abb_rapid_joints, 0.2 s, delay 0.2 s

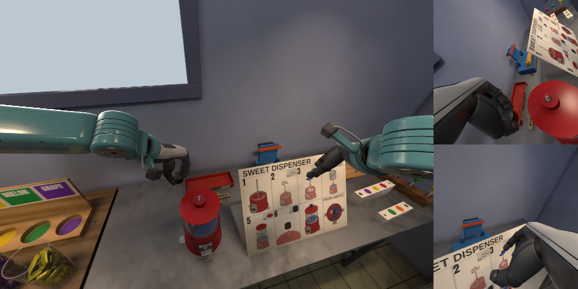R joints 110 70 -89 140 60 -92 122, 449 -270 313, 29 29 -91, 70 -72 0, 29, tips 16 17 124, 15 78 126, 7 44 74. L joints 124 45 -114 124 72 -51 56, 465 114 263, 0 0 -100, -85 53 0, 23, tips 14 -25 125, 22 -62 126, 3 -64 125. Torso joints 306. Base. Camera 157 0 599, 82 0 -58, 0 -100 0
T_ROB_R: MoveAbsJ [109.9,69.9,-88.9,140.2,59.6,-92.3,122.1], vmax, fine, tool0;
T_ROB_R: g_MoveTo 28.9;
T_ROB_R: Set_thumb [15.6,16.6,124.3];
T_ROB_R: Set_index [15.4,77.6,125.5];
T_ROB_R: Set_middle [6.6,43.6,73.6];
T_ROB_L: MoveAbsJ [123.7,44.6,-114.0,123.6,72.2,-51.3,55.9], vmax, fine, tool0;
T_ROB_L: g_MoveTo 22.6;
T_ROB_L: Set_thumb [14.4,-25.4,124.6];
T_ROB_L: Set_index [22.4,-61.6,126.0];
T_ROB_L: Set_middle [3.3,-64.4,125.1];
Set_torso [306.2];
Set_base [0.0,0.0,0.0];

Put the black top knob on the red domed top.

T_ROB_R: MoveAbsJ [110.1,69.8,-88.7,140.3,59.9,-92.5,122.1], vmax, fine, tool0;
T_ROB_R: g_MoveTo 29.3;
T_ROB_R: Set_thumb [15.5,16.8,124.3];
T_ROB_R: Set_middle [6.6,43.6,73.7];
T_ROB_L: MoveAbsJ [124.3,30.3,-111.0,129.9,64.6,-66.6,91.8], vmax, fine, tool0;
T_ROB_L: g_MoveTo 8.0;
T_ROB_L: Set_thumb [19.4,-51.4,116.6];
T_ROB_L: Set_index [20.3,-43.2,119.2];
T_ROB_L: Set_middle [4.4,-57.1,122.2];
Set_torso [305.2];
